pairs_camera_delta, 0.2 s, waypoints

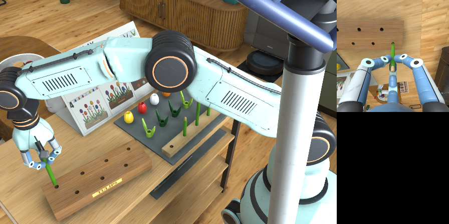R -339 133 821, 0 73 69, -99 7 -8, 6, tips 0 -11 146, 9 6 146, -10 6 146. Base. Camera 833, 0 -73 -68

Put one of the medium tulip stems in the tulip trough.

position x=+1 y=+8 z=+6 grip=-6 thumb thumb_x=+0 thumb_y=+15 thumb_z=-8 index index_x=-19 index_y=-10 index_z=-13 middle middle_x=+19 middle_y=-11 middle_z=-13 | base forward=+0 left=+0 turn_left=+0.0
